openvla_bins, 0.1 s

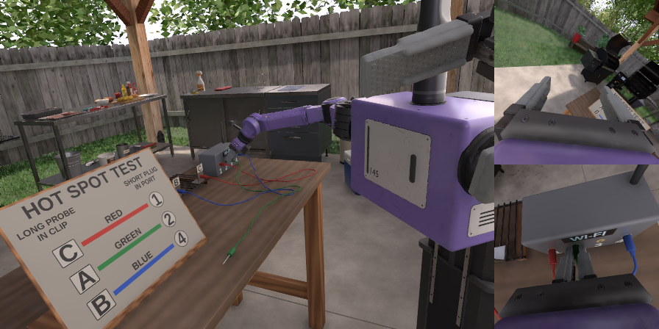R -78 -26 1517, -51 66 55, 46 -33 82, 12. L 103 -30 194, -94 33 -5, -26 -62 74, 94. Base. Camera 515, -9 -94 -32

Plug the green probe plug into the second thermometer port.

129 128 127 128 128 127 92 128 128 128 128 128 128 255 128 128 128
